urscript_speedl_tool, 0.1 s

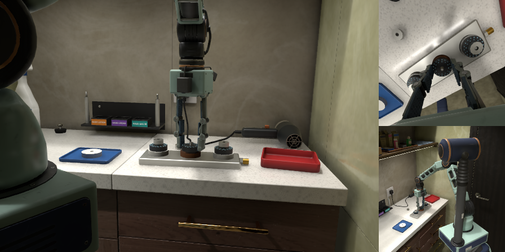R 7 189 783, 1 100 0, 90 -1 -43, 45. Base. Camera 1107, 0 19 98, 100 -2 0

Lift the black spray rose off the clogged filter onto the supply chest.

speedl(in_tool([-0.001, 0.001, -0.103, 0.00, 0.00, 0.00]), a=5)
rq_move(177)
set_base([0.000, 0.000, 0.00])
